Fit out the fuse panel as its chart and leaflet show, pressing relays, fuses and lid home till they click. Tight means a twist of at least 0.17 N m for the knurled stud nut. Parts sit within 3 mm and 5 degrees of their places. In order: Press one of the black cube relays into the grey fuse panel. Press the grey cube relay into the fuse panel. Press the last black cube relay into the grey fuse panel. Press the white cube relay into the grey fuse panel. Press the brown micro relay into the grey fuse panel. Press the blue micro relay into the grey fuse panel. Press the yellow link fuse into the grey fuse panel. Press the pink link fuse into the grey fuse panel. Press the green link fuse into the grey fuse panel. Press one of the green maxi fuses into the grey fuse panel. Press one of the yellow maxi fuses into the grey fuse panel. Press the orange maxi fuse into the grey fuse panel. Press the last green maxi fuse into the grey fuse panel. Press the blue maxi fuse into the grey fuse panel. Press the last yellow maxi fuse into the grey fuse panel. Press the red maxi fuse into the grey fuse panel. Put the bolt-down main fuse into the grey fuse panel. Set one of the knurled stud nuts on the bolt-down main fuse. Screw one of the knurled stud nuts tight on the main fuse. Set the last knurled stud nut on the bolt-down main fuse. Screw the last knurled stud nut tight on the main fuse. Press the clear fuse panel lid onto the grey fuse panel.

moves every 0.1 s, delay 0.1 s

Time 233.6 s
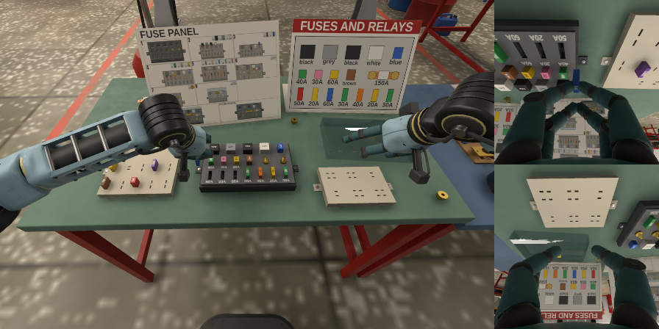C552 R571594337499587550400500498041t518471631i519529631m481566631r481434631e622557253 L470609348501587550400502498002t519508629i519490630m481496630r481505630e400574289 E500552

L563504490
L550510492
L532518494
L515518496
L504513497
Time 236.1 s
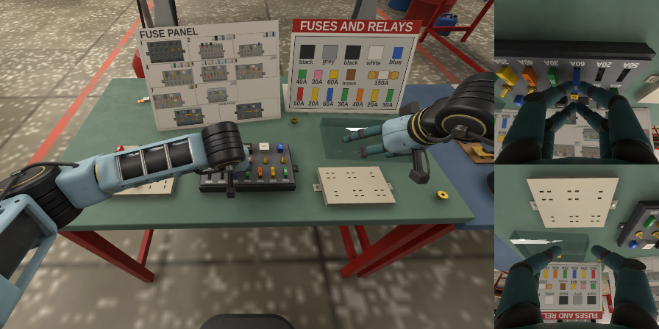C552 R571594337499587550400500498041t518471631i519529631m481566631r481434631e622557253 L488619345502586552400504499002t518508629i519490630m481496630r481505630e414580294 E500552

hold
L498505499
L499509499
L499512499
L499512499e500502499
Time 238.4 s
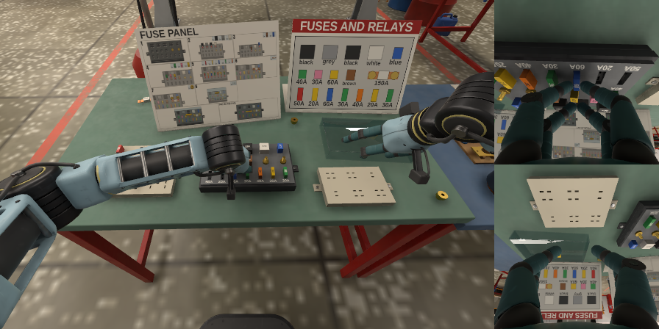C552 R571595337499587550400500498041t518471631i519529631m481566631r481434631e622557253 L488620345502586552400504498013t519515630i519486631m481490631r481511631e414580294 E500552

Lt500502501i500497500m500493500r500507500
Lm500496500
Lt500499500
L498498499
L497488499
L491478500
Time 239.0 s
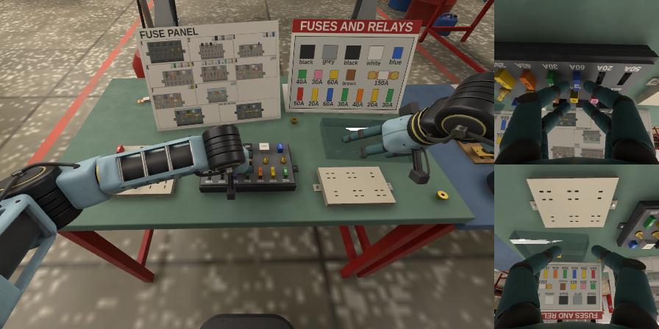C552 R571595337499587550400500498041t518471631i519529631m481566631r481434631e622557253 L488620345502586551400504498018t519517631i519483631m481483631r481518631e414580294 E500552

L474477501
L455482504500500501500
L439490505
L430495506
L426498506499500501500e448485466
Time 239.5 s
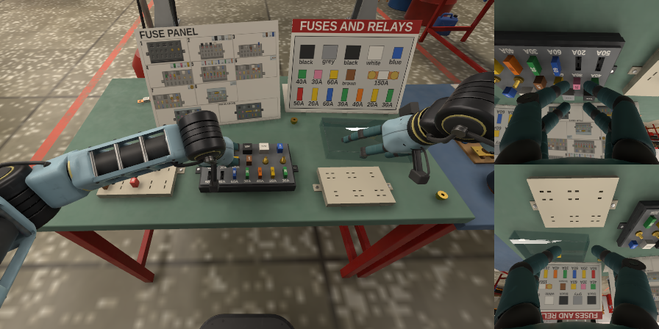C552 R571595337499587550400500498041t518471631i519529631m481566631r481434631e622557253 L474613346502586551400503499018t519517631i519483631m481483631r481518631e400576289 E500552

L426499506
L426499506
L426499506500499502500
L426499506
L425499507
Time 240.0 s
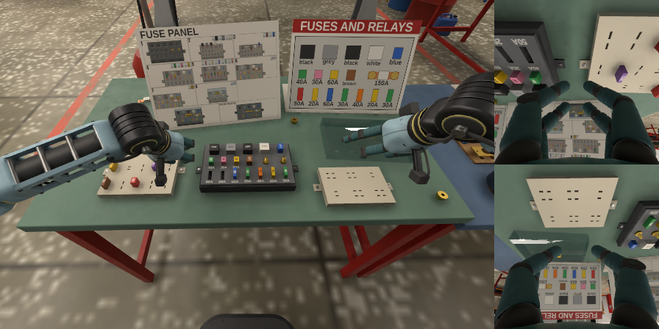C552 R571595337499587550400500498041t518471631i519529631m481566631r481434631e623557253 L445613349501586551400502499018t519517631i519483631m481483631r481518631e383570273 E500552

L425500506499500501500
L425499507499500501500
L426499506
L428501506500500502500
L436509505
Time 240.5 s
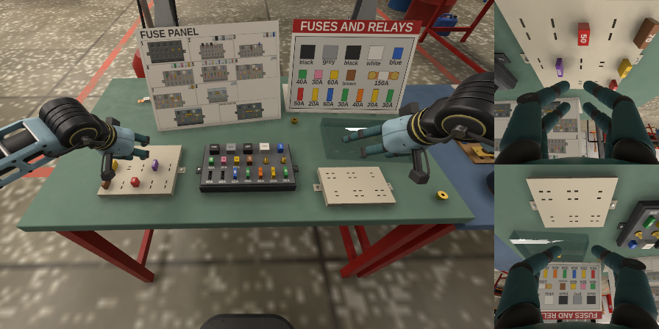C552 R571595337499587550400500498041t518471631i519529631m481566631r481434631e623557253 L416613352500587550400501499018t519517631i519483631m481483631r481518631e374563259 E500552

L448519504
L466527502
L482528501
L494521499
L499511499
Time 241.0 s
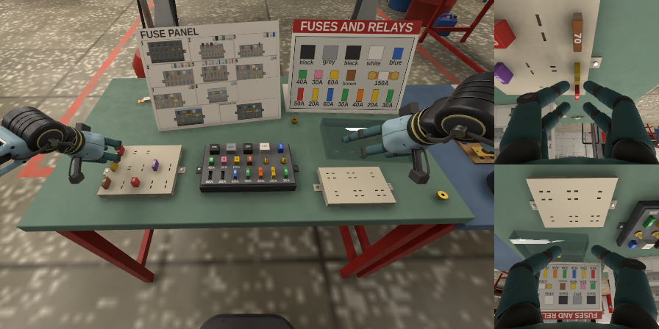C552 R571595337499587550400500498041t518471631i519529631m481566631r481434631e623557253 L400622354499587550400500499018t519517631i519483631m481483631r481518631e373563255 E500552

hold
hold
hold
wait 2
L502499499
hold
